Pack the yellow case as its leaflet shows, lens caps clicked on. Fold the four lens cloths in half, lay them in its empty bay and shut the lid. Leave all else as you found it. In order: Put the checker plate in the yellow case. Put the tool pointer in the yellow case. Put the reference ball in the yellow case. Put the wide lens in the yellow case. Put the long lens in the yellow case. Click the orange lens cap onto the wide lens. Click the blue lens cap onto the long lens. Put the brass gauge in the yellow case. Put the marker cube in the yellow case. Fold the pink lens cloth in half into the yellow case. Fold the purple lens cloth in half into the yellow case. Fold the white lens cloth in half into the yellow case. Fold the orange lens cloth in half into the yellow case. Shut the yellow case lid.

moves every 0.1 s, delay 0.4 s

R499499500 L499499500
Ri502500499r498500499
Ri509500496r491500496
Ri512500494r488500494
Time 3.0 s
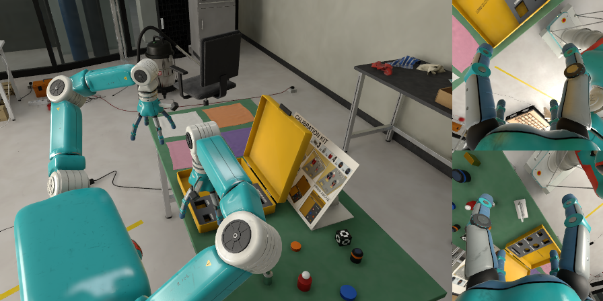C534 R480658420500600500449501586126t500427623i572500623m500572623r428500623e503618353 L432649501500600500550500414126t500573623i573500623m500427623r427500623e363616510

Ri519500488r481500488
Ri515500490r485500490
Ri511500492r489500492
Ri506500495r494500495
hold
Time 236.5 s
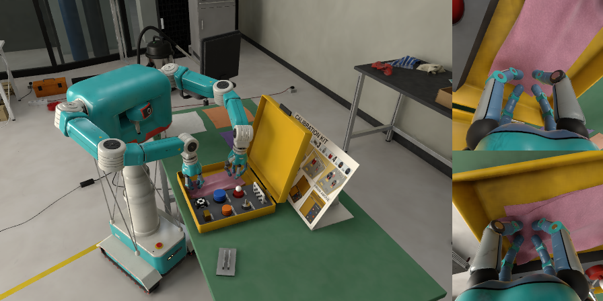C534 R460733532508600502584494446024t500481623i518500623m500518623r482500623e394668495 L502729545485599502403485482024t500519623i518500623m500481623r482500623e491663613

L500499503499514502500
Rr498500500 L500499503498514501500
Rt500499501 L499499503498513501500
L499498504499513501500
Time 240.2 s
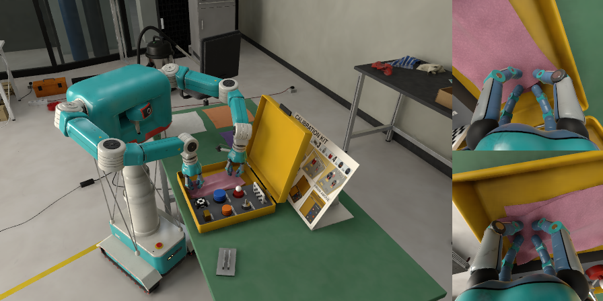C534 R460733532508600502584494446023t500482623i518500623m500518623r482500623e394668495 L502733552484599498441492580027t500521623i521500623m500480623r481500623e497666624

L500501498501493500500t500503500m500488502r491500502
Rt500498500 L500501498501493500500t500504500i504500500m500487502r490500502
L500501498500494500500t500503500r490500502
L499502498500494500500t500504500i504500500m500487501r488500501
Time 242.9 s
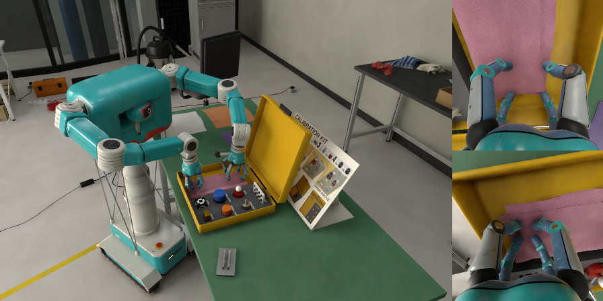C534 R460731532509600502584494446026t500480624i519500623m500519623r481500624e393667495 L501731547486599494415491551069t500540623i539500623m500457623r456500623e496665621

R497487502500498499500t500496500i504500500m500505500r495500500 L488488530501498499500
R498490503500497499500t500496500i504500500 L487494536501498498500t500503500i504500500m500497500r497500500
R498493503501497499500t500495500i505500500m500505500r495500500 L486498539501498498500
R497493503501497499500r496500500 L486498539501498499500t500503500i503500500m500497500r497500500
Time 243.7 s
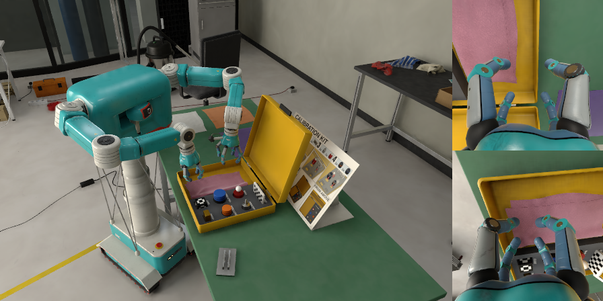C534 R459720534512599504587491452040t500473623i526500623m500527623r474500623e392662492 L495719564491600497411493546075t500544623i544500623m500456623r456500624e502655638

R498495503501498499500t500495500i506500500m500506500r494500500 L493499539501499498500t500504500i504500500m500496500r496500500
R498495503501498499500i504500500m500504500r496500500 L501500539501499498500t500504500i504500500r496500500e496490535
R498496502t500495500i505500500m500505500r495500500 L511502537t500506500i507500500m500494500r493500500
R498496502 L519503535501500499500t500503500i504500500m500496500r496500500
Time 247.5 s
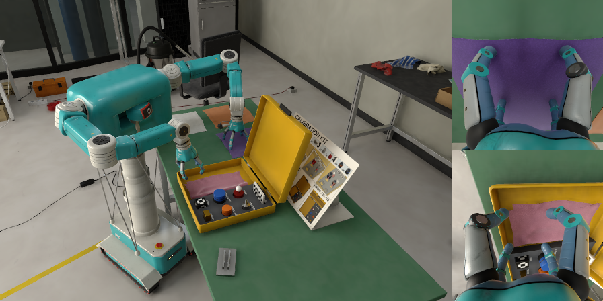C534 R457716536517598506590487458079t500454623i547500623m500546623r454500623e389661490 L505735620499600500409499542125t500569624i568500623m500430623r430500623e498652687

L476501489m500504501
L476501489
L476501489
L475501489i502500499m500503501r503500501
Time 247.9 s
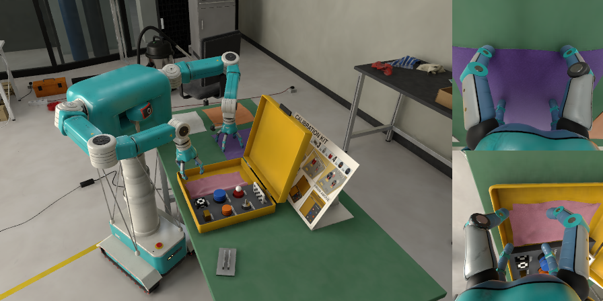C534 R457716536517598506590487458079t500454623i547500623m500546623r454500623e389661490 L496735615499600500409500541126t500569623i570500623m500429623r430500623e500654683

L475501488
L475501488i501500499
L476501489r504500501
L476501489
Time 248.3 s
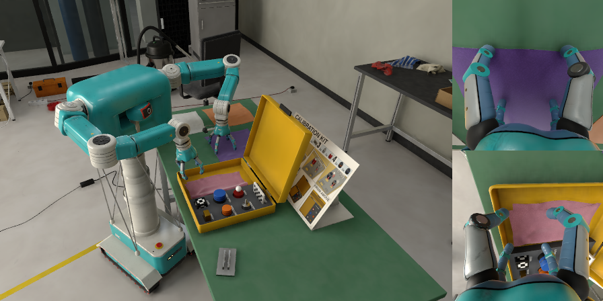C534 R457716536517598506590487458079t500454623i547500623m500546623r454500623e389661490 L488735612500600499409500541126t500570623i570500623m500430623r430500623e502656678

L476500488m500504501
L476500488t500500501i499500501m500505502
L476500489r504500502
L476500489m500505502r504500502
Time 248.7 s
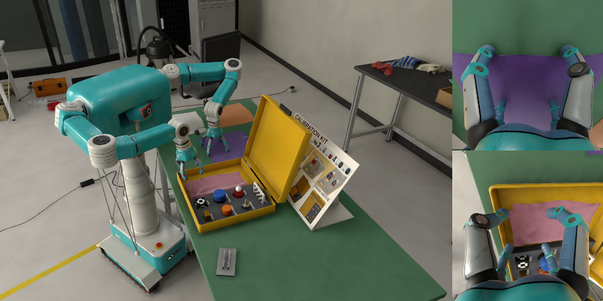C534 R457716536517598506590487458079t500454623i547500623m500546623r454500623e389661490 L478735606500600500409500541126t500570623i570500623m500430623r430500623e503659671

L476501489i499500500m500506502
L476501489r504500501
L476501489
L479501490m500506502
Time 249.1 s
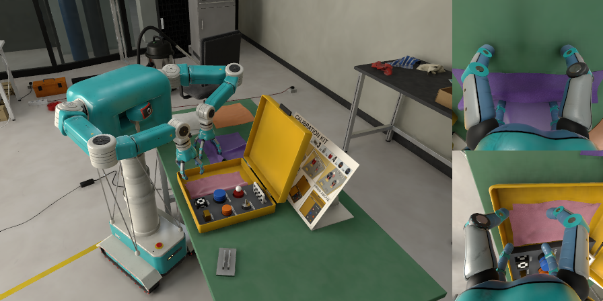C534 R457716536517598506590487458079t500454623i547500623m500546623r454500623e389661490 L470735602500600500409500541126t500570623i570500623m500429623r431500623e505662662

L482500492m500507502
L486500494
L489501496r504500501
L493501498
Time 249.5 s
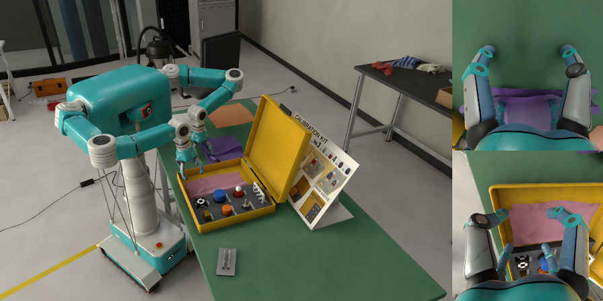C534 R457716536517598506590487458079t500454623i547500623m500546623r454500623e389661490 L461735598500600500409500541126t500570623i569500623m500430623r430500623e504665652

hold
hold
hold
Lm500507502
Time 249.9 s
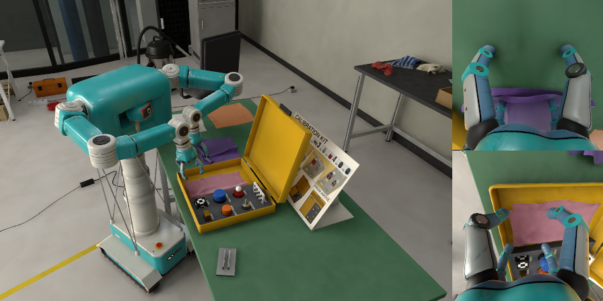C534 R457716536517598506590487458079t500454623i547500623m500546623r454500623e389661490 L454735594500600500409500541126t500570623i569500623m500430623r431500623e504667646

L499498500500500500500
L498497500
L498495500500501501500
L498491501m500502501r498500500
L499487501m500498500
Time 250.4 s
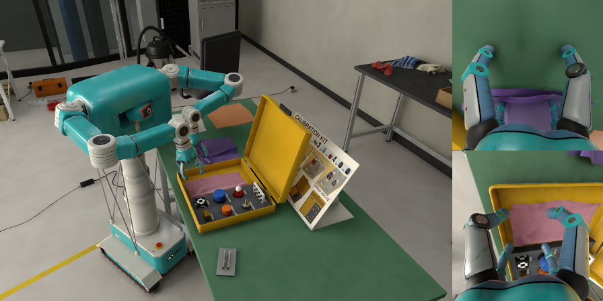C534 R457716536517598506590487458079t500454623i547500623m500546623r454500623e389661490 L454735594500600500409500541126t500570624i569500623m500430623r431500623e504667645

L500484501m500495499r497500499
L504482501t500496499i496500500m500499498r503500499
L513483502499501502500t500497500i495500501m500502500r504500501
L522487504499503504500t500491502i487500503m500512502r512500503
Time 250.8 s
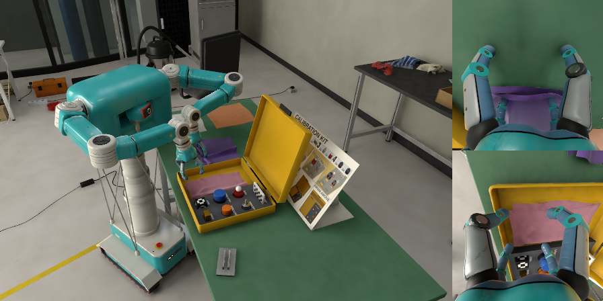C534 R457716536517598506590487458079t500454623i547500623m500546623r454500623e389661490 L453733594499600500409500542120t500570624i569500623m500436625r434500624e504666645

L528492505499504505500t500496500i496500500m500503499r504500500
L531495505499504505500t500493500i498500499m500505499r506500499
L532497505499504505500t500495499i501500498m500499498r499500498
L532497505498504504500i495500499m500502499r504500499
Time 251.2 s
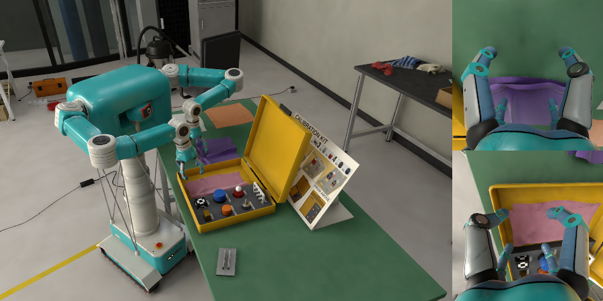C534 R457716536517598506590487458079t500454623i547500623m500546623r454500623e389661490 L456727594498600499410499543119t500567623i566500623m500435624r434500623e504661649

L532497506498504504500t500494499i496500499m500503499
L532497506499504505500i493500500m500508500r507500500
L532497505499505505500t500492500m500505500r504500500
L531497505498505504500t500493500i491500500m500508500r508500500
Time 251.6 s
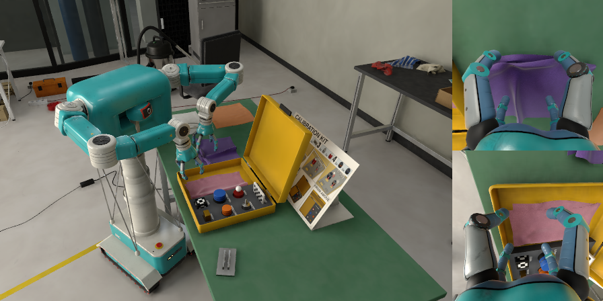C534 R457716536517598506590487458079t500454623i547500623m500546623r454500623e389661490 L469725596491600498413493548104t500559624i560500624m500441624r441500624e505658662

L527501505499504504500t500493500i495500500m500505500r504500500
L521505504499503503500i495500500m500505500r504500500
L512509502t500502500i495500500m500505500r505500500
L505511501t500502500i496500500
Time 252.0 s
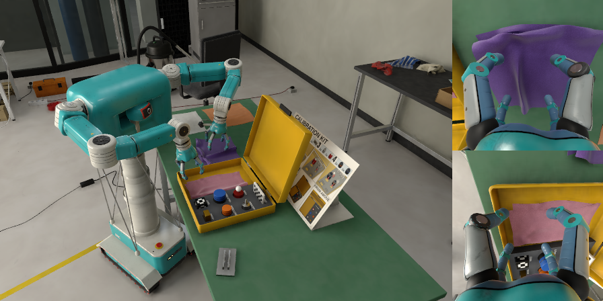C534 R457716536517598506590487458079t500454623i547500623m500546623r454500623e389661490 L481724598484599497416488553094t500553623i555500623m500446623r446500623e504657670

L501512500t500499500
L500511500500500500500i495500500m500505500r505500500
L499510501t500491499i486500498m500514498r513500498
L499508501t500499500i501500500m500499500r500500499
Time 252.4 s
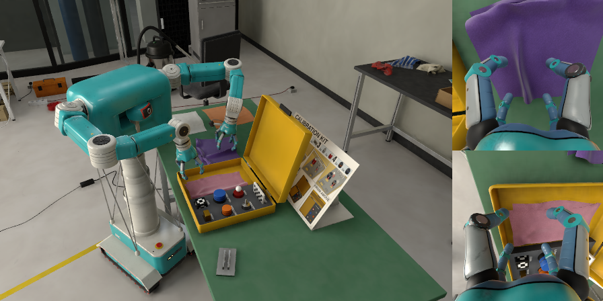C534 R457716536517598506590487458079t500454623i547500623m500546623r454500623e389661490 L492725599479598496420485558080t500546623i548500623m500452623r451500623e503658672

L499505501i504500500r497500500
L499503500m500493501
L499501500
hold
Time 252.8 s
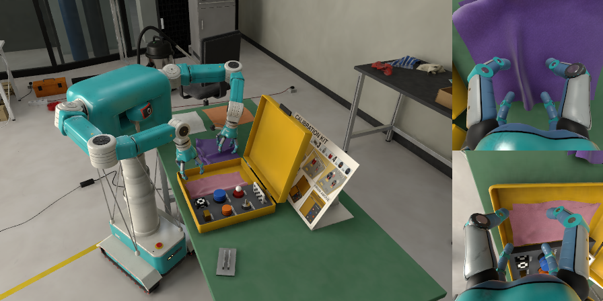C534 R457716536517598506590487458079t500454623i547500623m500546623r454500623e389661490 L493731599479598496420485558071t500544623i541500623m500459623r458500623e503661672

Lm500498500r499500500
Lm500497500
hold
L499501500
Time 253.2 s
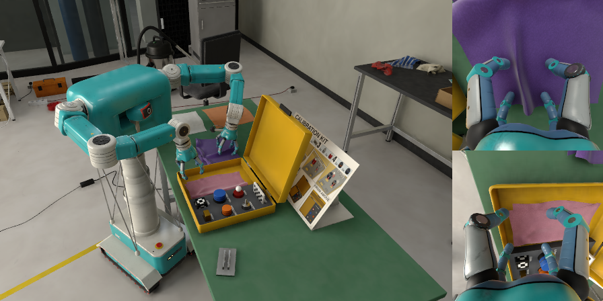C534 R457716536517598506590487458079t500454623i547500623m500546623r454500623e389661490 L493733599479598496420485558075t500545623i544500623m500457623r456500623e503662671

Lr498500500
L499502500m500496501
hold
hold
Lm500495501r498500501
hold
Lr497500501
Lm500494501
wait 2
Lm500493501
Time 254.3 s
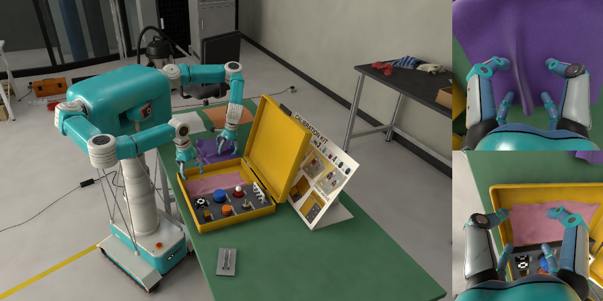C534 R457716536517598506590487458079t500454623i547500623m500546623r454500623e389661490 L492733599480598496419485557075t500545623i544500623m500457623r456500623e503662671

Lt500501500i501500500m500492501r495500500
L500502501m500491501
L501502501500500501500t500503500i503500500m500489500r492500500
L502502501500499501500m500488500
L504502501t500503500i504500500m500486500r491500500
L505502501500498501500t500503500m500484499r490500500
L505503501t500503500i503500500m500483499r489500500
L505503502t500503500i504500500m500482499r487500500
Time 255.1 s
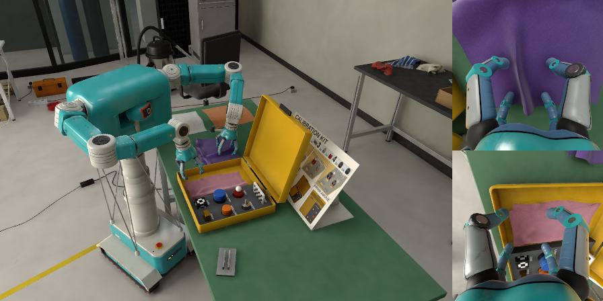C534 R457716536517598506590487458079t500454623i547500623m500546623r454500623e389661490 L493733599479598496419485557077t500547623i546500623m500456623r455500623e503662671

L506503502501499500500t500503500m500482498r487500499
L507504502501498500500t500503500i504500500m500481498r485500499
L506504502t500503500m500483498r486500498
L506503503500498501500t500504500i504500500m500481497r485500498
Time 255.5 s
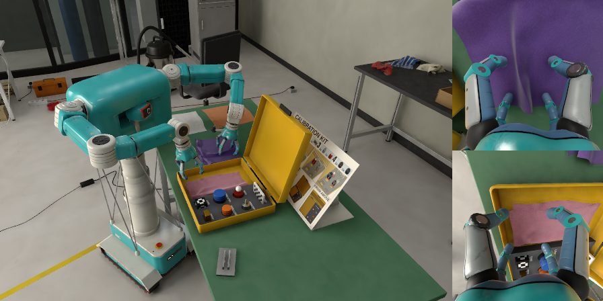C534 R457716536517598506590487458079t500454623i547500623m500546623r454500623e389661490 L493733599479598495418485556085t500550623i549500623m500452623r452500623e503662672

L507504503m500482497
L506504502t500504500i504500500m500481496r488500498
L506504502501499500500t500503500i504500500
L506503502501498501500t500504500i504500500m500485497r488500498
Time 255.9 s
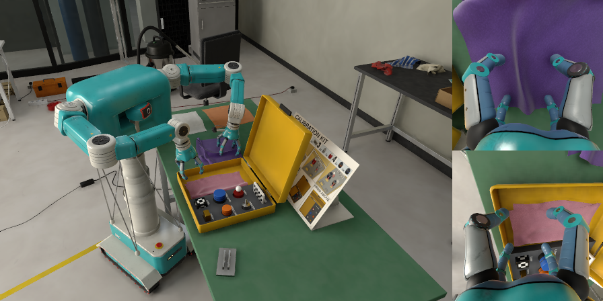C534 R457716536517598506590487458079t500454623i547500623m500546623r454500623e389661490 L495733599480598495418485555095t500554623i553500623m500445623r443500623e503662672

L506503502t500504500i504500500m500488497r488500498
L506503503500499501500i504500500
L506504503t500504500i505500500r489500498
L506503502500498501500m500491498r495500499
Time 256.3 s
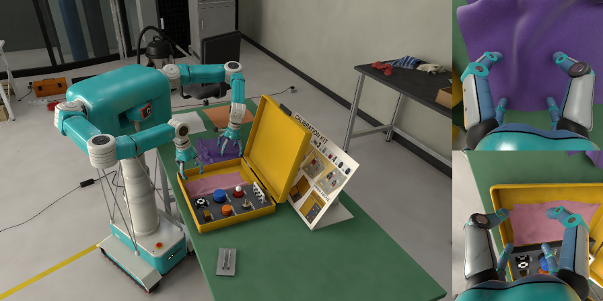C534 R457716536517598506590487458079t500454623i547500623m500546623r454500623e389661490 L497733599480598495417486553112t500558623i558500623m500433621r438500623e503662672

L506503502t500504500i504500500m500491498r494500499
L506504502m500497500
L506504502t500504500i504500500m500505502r493500498
L506503503499500500500m500507503r493500498
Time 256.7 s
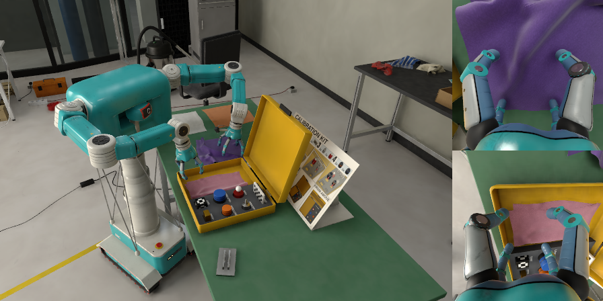C534 R457716536517598506590487458079t500454623i547500623m500546623r454500623e389661490 L498733599480598495416486552119t500563623i563500623m500431622r430500622e503662672

L506503503t500502500i503500500r493500498
L504503503500499501500t500501500m500504502r495500499
L503504504m500503502r497500500
L502504504m500503501r501500500
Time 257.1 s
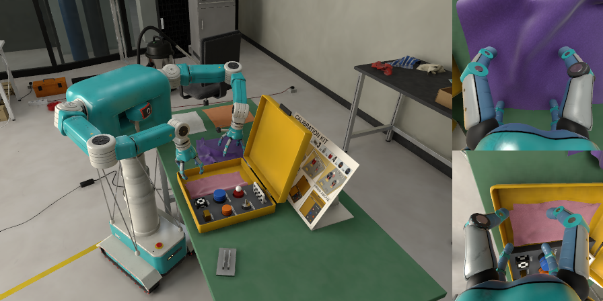C534 R457716536517598506590487458079t500454623i547500623m500546623r454500623e389661490 L500733599480598495415485551126t500568623i567500623m500427621r429500622e503662672

Lr502500501
Lr503500500
Lr504500501
L500499501500500500500r505500501
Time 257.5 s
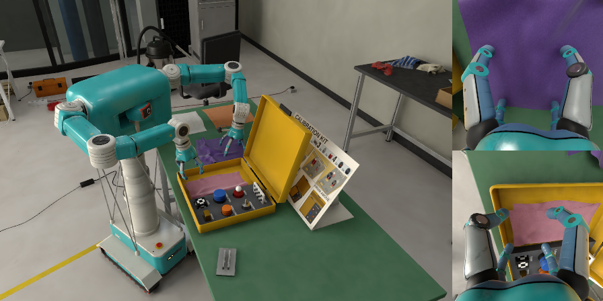C534 R457716536517598506590487458079t500454623i547500623m500546623r454500623e389661490 L501733599481598493415487551126t500569623i570500623m500430623r424500622e503662672

L500499502501499501500r505500502
L500498502501499503500m500502501r505500502
L500493503m500501501r505500502
L500489503t500496500i496500500m500504500r506500501
L499487505t500496501i493500502m500507502r507500502
L498489509501500501500t500498500i497500500m500501500r502500500
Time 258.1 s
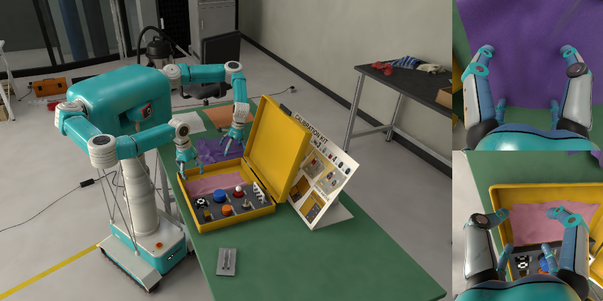C534 R457716536517598506590487458079t500454623i547500623m500546623r454500623e389661490 L501733599481598494415487551125t500569623i570500623m500431623r428500622e503662672

L498492513t500497500i496500500m500503499r503500499
L498494514500500501500t500493500i493500500m500506499r506500499
L497495515500500501500t500495500i498500500m500501500r501500500
L497496514500500501500t500494501i490500501m500509501r509500501
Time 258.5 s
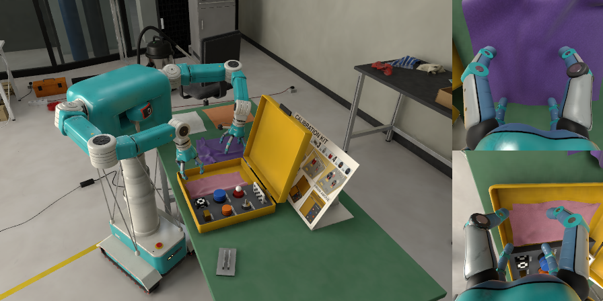C534 R457716536517598506590487458079t500454623i547500623m500546623r454500623e389661490 L501730600479598494415485551118t500566623i566500623m500435624r435500624e503660674

L498497512500501501500t500497499i497500499m500504499r504500499
L499497509t500498499m500502499r503500499
Lt500499499i498500499m500502499r502500499
Lt500498500i497500500m500503500r503500500
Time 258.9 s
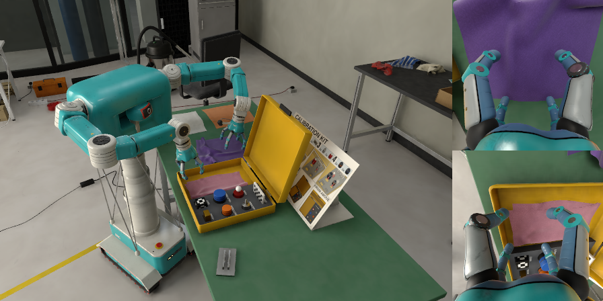C534 R457716536517598506590487458079t500454623i547500623m500546623r454500623e389661490 L501727605478597495415483550108t500561624i561500624m500440624r439500624e501658679

Lt500497500m500503500
Lt500496500i493500500m500507500r507500500
Lt500498500i499500500m500501500r501500500
L499498499t500495500i493500500m500508500r508500500 B500500502
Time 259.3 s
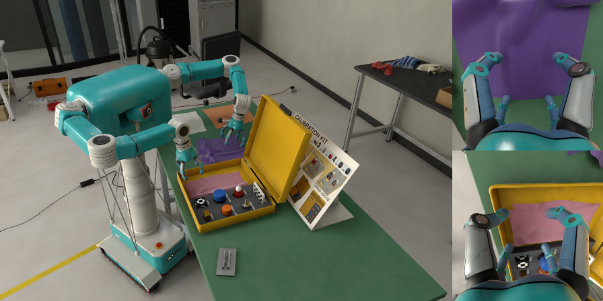C534 R457716536517598506590487458079t500454623i547500623m500546623r454500623e389661490 L501726610477597495416483551100t500557623i556500623m500444623r444500623e500657682

R500498502 L499498498t500500501i502500500m500498500r498500500 B500500505
R502498504500499500500 L499499497500501500500t500501500r497500500 B500500510
R503498506 L499499497i504500500 B501500514
R504498507500498500500 L499498496500501500500 B501501517
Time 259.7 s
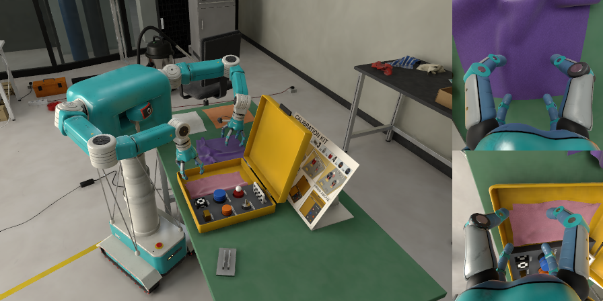C534 R457716536517598506590487458079t500454623i547500623m500546623r454500623e389661490 L500726610477597495416482551091t500553623i551500623m500449623r449500623e500657682

R504499506 L500499493500502500500 B500501519
R503499505500499500500 L500499490500503500500m500499500 B500502521
R502498505500499500500 L499498488500503500500 B501503522
R502499504 L500499486500503500500 B501504522
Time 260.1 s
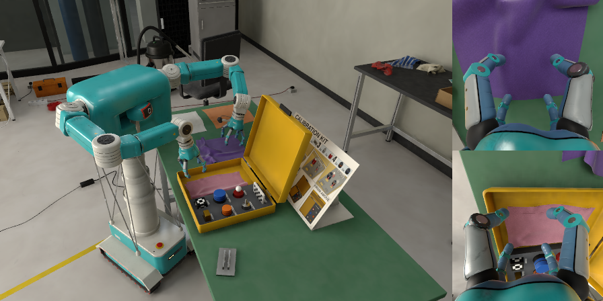C534 R460716540516598506591487461079t500454623i547500623m500546623r454500623e393661491 L500726611477597495415482550093t500553623i553500623m500448623r447500623e499657683

R502499503 L501499485500504500500 B501505522
R501499503 L500499485500504500500 B501506522
R500498503 L500498484500504500500 B501507521
L501499484500504500500 B501508519
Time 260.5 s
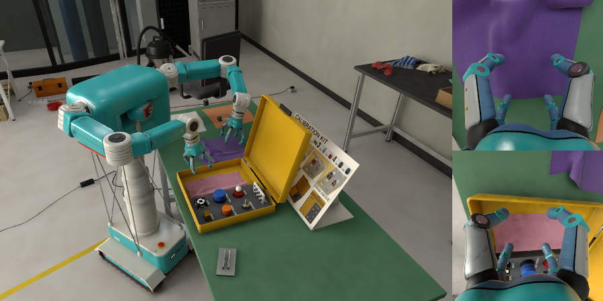C534 R465716547515598508594488469079t500454623i547500623m500546623r454500623e401661494 L500726613477597495414482548093t500553623i553500623m500447623r447500623e496659686

L501499485500504500500 B500508517
L500498487500504500500 B501509516
R498498499500501499500 L500498488500503499500 B501510515
R499499498 L501499490500502499500 B501511508
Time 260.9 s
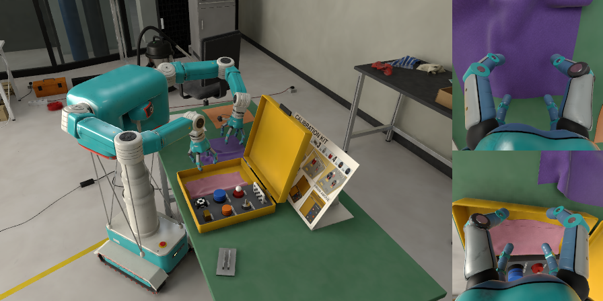C534 R470716552515598509596488474079t500454623i547500623m500546623r454500623e410661496 L500726614476597495414482547093t500553623i553500623m500447623r447500623e493661686

R497499496500502500500 L500499490500503500500 B501511505
R496499496 L500498493
R497499496500501500500 L500499494500502500500
R498499497500501500500 L500499496
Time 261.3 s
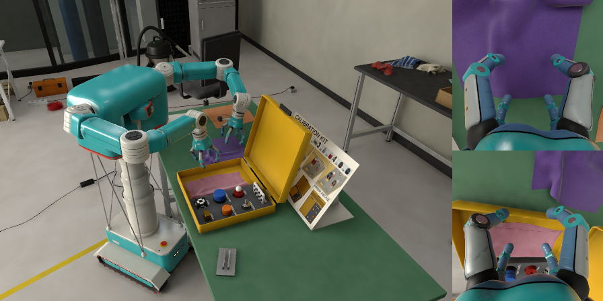C534 R472716556515598509597487478079t500454623i547500623m500546623r454500623e415661497 L500727613477597495414482548093t500553623i553500623m500447623r447500623e491662685

L500499497
R499498500
hold
hold
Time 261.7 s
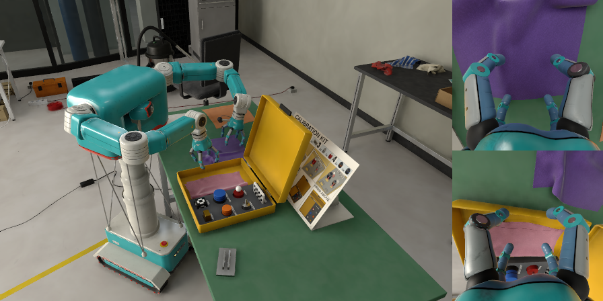C534 R471716555515598509597487477079t500454623i547500623m500546623r454500623e415661496 L500726611477597496416482550093t500553623i553500623m500447623r447500623e491663682

R499499501t500499500 B500500500
R499499505500501500500
R499499510500502499500t500499500i501500500m500502500r499500500
R500499515500504498500t500499500
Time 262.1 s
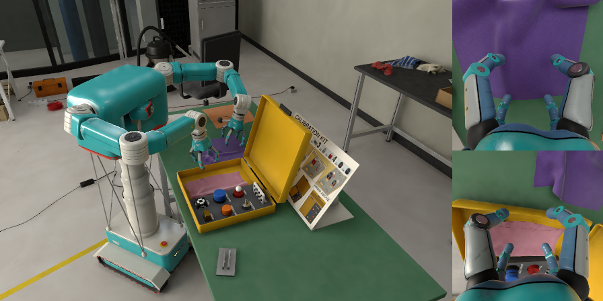C534 R471716554515598509596487477079t500454623i547500623m500546623r454500623e414661496 L500726610477597496415482550093t500553623i553500623m500447623r447500623e492663681

R500500521501505498500t500498500i502500500m500502500r498500500
R500500526501506498500i502500500r498500500
R501501531501508497500t500498500i503500500m500502500r497500500 L499499500499501499500
R501501533501508497500
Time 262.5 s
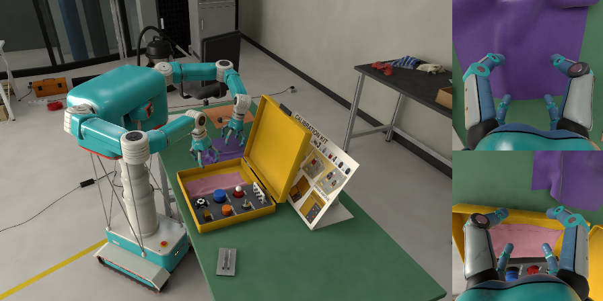C534 R471716556516598509596487475081t500453623i547500623m500547623r453500623e415661497 L500726610477597496415482550093t500553623i553500623m500447623r447500623e492663681

R500501533501508497500t500498500i503500500m500503500r497500500
R500500532501508497500t500498500 L499498501
R500500532501508497500t500497500i503500500m500503500r497500500
R500501532501508497500i502500500r498500500 L499498501499500499500
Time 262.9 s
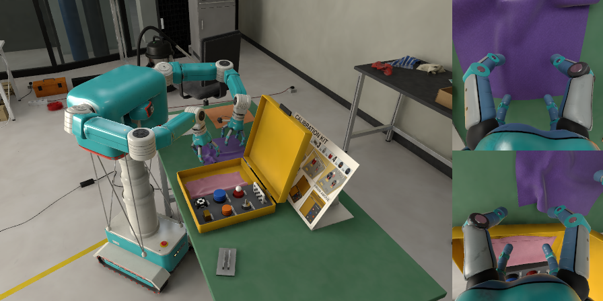C534 R472717569520598508592484465085t500451623i549500623m500549623r451500623e419662503 L500727610477597495416483551093t500553623i553500623m500447623r447500623e492663681

R500502533501508497500t500498500i502500500m500502500r498500500e508499527
R500503531501507498500 L499499500
R499505528501505498500
R499509523 L499500499
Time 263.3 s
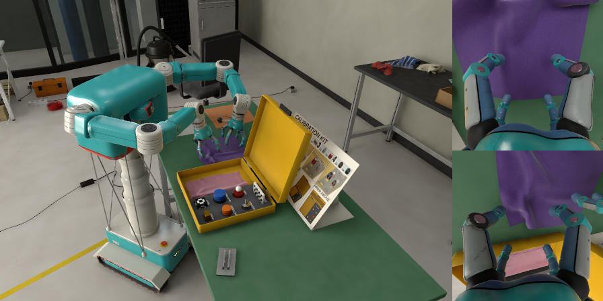C534 R473718583525597507587481454090t500448623i552500623m500552624r448500623e424663514 L500726610477597495416483551093t500553623i553500623m500447623r447500623e491663682

R499511519500501499500 L499500498
R498513516 L499501498
R497513513 L498502499
R498511509 L498503499
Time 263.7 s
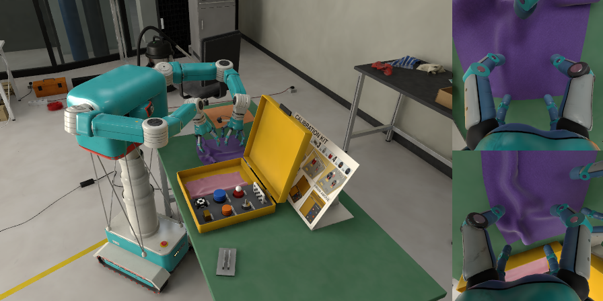C534 R473720595529596506581479446093t500447623i553500623m500553624r447500623e427664525 L500727610478597494416484551093t500553623i553500623m500447623r447500623e491663682

R499509505 L499504499
R499508502 L500505500
R499508501 L499505501
R499507501 L499505501
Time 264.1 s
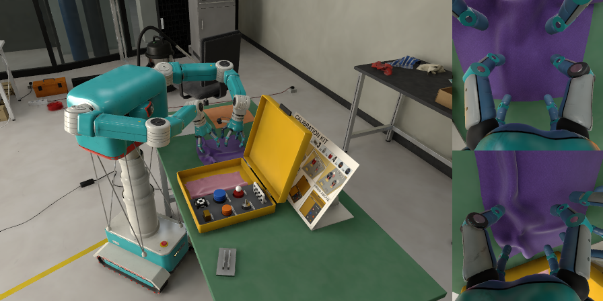C534 R473726601529596505581479445093t500447623i553500623m500553624r447500623e428667532 L500728609478597494416484551093t500553623i553500623m500447623r447500623e492663681

R499506501 L499504500
R500504500 L500502500
R500502500 L499501500
hold
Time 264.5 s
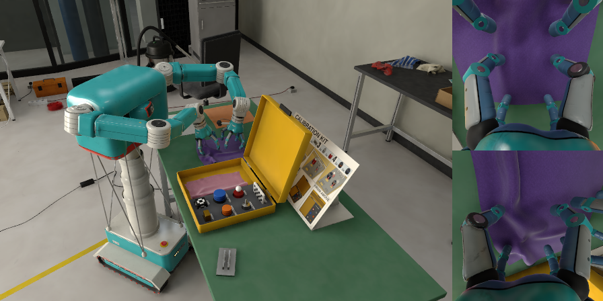C534 R473730602529596506581479445093t500447623i553500623m500553624r447500623e428670533 L500730609478597494416484551093t500553623i553500623m500447623r447500623e492665681

hold
L500499501
hold
L500499500
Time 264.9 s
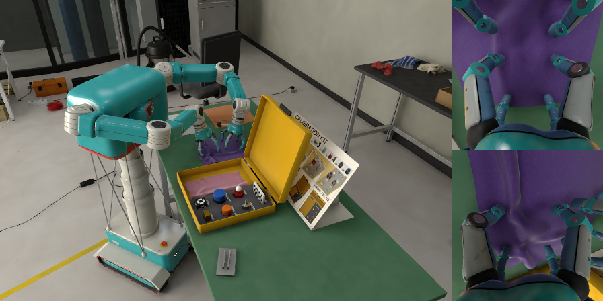C534 R473732602529596506581479445093t500447623i553500623m500553624r447500623e427671534 L500732609478597494416484551093t500553623i553500623m500447623r447500623e492666681

R499500500 L500500497
R500501500r499500500 L500501495
R500502500 L500502496
L499503499
Rt500499500 L499503500
L499503500
